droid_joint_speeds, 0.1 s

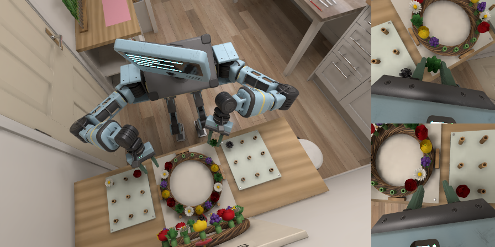R joints 130 54 -67 118 -95 91 44, 538 -222 104, 45 17 -88, 33 -95 -1, 47. L joints 131 39 -67 126 -100 88 53, 485 82 107, 47 -32 -82, -57 -82 0, 35. Torso joints 253. Base. Camera 741 -23 910, -43 0 -90, 19 98 -10

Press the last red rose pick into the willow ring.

[-0.24, 0.45, 0.14, -0.07, 0.28, -0.40, -1.03, 0.57, 0.10, -0.83, -0.23, -0.42, -0.28, 0.04, 0.39, 0.77, 0.009, 0.000, 0.000, 0.00]
